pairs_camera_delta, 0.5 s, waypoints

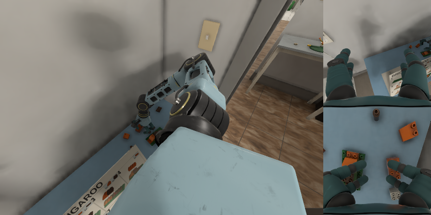R -116 143 753, -11 76 64, -83 -43 36, 38, tips 19 -27 111, 19 27 112, -19 27 112, -19 -27 112. L -435 291 115, -38 -18 91, 88 -37 29, 112, tips 19 66 131, 19 -66 131, -19 -66 131, -19 66 131. Base. Head -67 50. Camera 713, 0 -64 -76

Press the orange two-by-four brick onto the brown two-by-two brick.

R: position x=-32 y=-21 z=+41 rotation rx=+10.4 ry=-1.4 rz=-10.9 grip=-1 thumb thumb_x=+0 thumb_y=-1 thumb_z=+0 index index_x=+0 index_y=+0 index_z=+0 middle middle_x=+0 middle_y=-1 middle_z=+0 ring ring_x=+0 ring_y=+0 ring_z=+0 | L: position x=+0 y=+0 z=-1 | base forward=+0 left=+0 turn_left=+0.0 | head pan=+0.2 tilt=+0.0
